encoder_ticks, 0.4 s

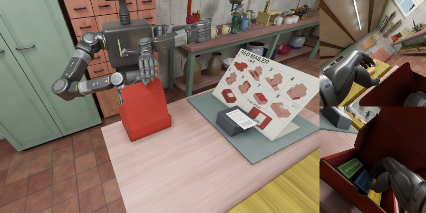R joints 59 36 -69 117 19 -68 58, 507 -48 878, 29 11 -95, 89 33 32, 27, tips 15 26 124, 21 68 126, 4 68 125, -12 69 122, -28 71 109. L joints 106 24 -97 118 17 -80 96, 539 -20 1098, 68 -15 -72, -71 15 -69, 45, tips 15 -17 124, 21 -77 125, 4 -78 125, -13 -78 122, -28 -80 109. Torso joints 258. Base. Camera 1115 -134 1430, -75 22 -62, 31 95 -4
2718,2456,1257,3381,2262,1278,2711,27,15,26,124,21,68,126,4,68,125,-12,69,122,-28,71,109,3259,2324,944,3393,2244,1141,3136,45,15,-17,124,21,-77,125,4,-78,125,-13,-78,122,-28,-80,109,258,0,0,2048

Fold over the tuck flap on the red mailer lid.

2708,2457,1250,3376,2251,1284,2713,46,15,8,126,21,68,126,4,68,125,-12,69,122,-28,71,109,3262,2296,991,3345,2514,1143,3041,48,15,-14,124,21,-77,125,4,-78,125,-12,-78,122,-28,-80,109,259,0,0,2048
